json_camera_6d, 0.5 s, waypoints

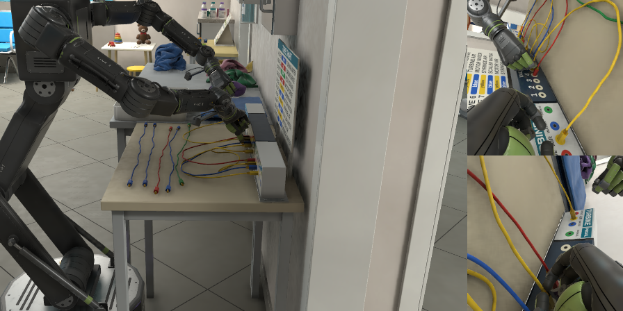R 37 -51 1779, 54 78 32, -7 -34 94, 0, tips 20 35 106, 19 54 107, 7 45 63, -10 43 56, -22 42 51. L -12 -200 2003, 56 77 31, -4 -35 94, 6, tips 17 -32 106, 18 -62 108, 6 -44 74, -10 -40 66, -21 -39 60. Base. Camera 597, 3 -94 -34
{"right": {"position": [0.037, -0.051, 1.779], "rotation": [-0.840, 0.528, 0.128, -0.071, -0.341, 0.937], "gripper": 0.000, "thumb": [0.020, 0.035, 0.106], "index": [0.019, 0.054, 0.107], "middle": [0.007, 0.045, 0.063], "ring": [-0.010, 0.043, 0.056], "little": [-0.022, 0.042, 0.051]}, "left": {"position": [-0.012, -0.200, 2.003], "rotation": [-0.828, 0.536, 0.164, -0.038, -0.345, 0.938], "gripper": 0.006, "thumb": [0.017, -0.032, 0.106], "index": [0.018, -0.062, 0.108], "middle": [0.006, -0.044, 0.074], "ring": [-0.010, -0.040, 0.066], "little": [-0.021, -0.039, 0.060]}, "base": [0.000, 0.000, 0.000]}

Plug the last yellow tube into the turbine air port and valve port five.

{"right": {"position": [0.032, -0.049, 1.777], "rotation": [-0.831, 0.536, 0.147, -0.051, -0.337, 0.940], "gripper": 0.000, "thumb": [0.018, 0.045, 0.102], "index": [0.020, 0.046, 0.103], "middle": [0.007, 0.045, 0.063], "ring": [-0.010, 0.043, 0.056], "little": [-0.021, 0.042, 0.051]}, "left": {"position": [-0.007, -0.197, 2.004], "rotation": [-0.831, 0.532, 0.162, -0.038, -0.346, 0.938], "gripper": 0.006, "thumb": [0.017, -0.032, 0.106], "index": [0.018, -0.062, 0.108], "middle": [0.006, -0.044, 0.074], "ring": [-0.010, -0.040, 0.066], "little": [-0.021, -0.039, 0.060]}, "base": [0.001, 0.000, 0.000]}
